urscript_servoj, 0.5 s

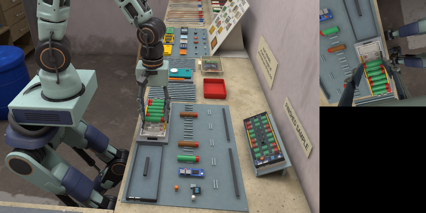R joints -17 10 -29 134 8 37 74, 355 -57 870, 1 0 -100, -100 2 -1, 64. Torso joints 282. Camera 439 -811 1421, -7 82 -57, 100 8 -1
servoj([-0.3044, 0.1768, -0.5055, 2.3353, 0.1362, 0.6500, 1.2844])
rq_move(137)
set_torso([0.282])

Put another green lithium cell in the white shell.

servoj([-0.2876, 0.2128, -0.4938, 2.3461, 0.1704, 0.6084, 1.2508])
rq_move(154)
